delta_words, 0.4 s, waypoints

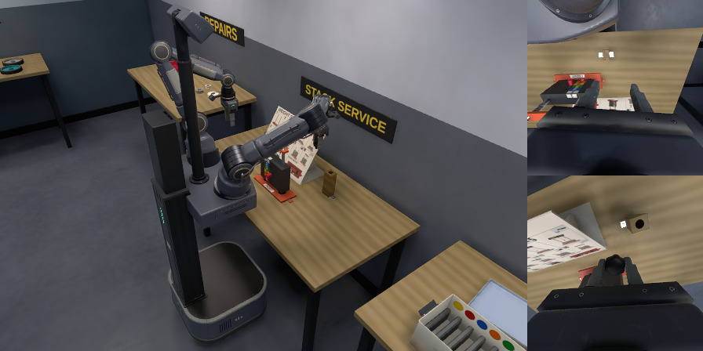R 261 909 1538, 0 100 0, 35 0 -94, 34. L -171 838 1653, 0 100 0, -44 0 90, 56. Base. Camera 1897, 0 58 81, 100 0 0

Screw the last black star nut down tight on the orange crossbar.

R left 65 up 35 near 20 ccw 28 close 6 L right 0 tipaway 0 B500500500
